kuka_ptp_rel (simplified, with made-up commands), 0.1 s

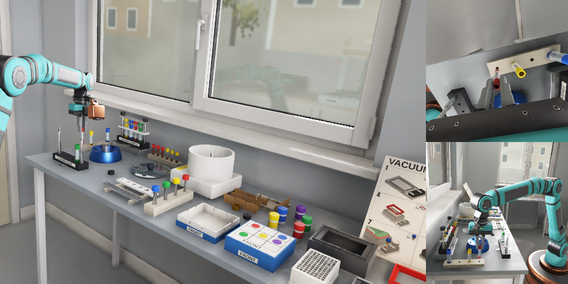R joints -20 22 79 0 79 122, 827 276 104, 0 0 -100, 98 -20 0, 13. Camera -383 -913 533, 89 38 -26, 41 -90 10

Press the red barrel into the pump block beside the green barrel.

PTP_REL {A1 0.20, A2 -0.98, A3 -0.84, A4 0.00, A5 1.81, A6 -0.20}
GRIP(0.0)
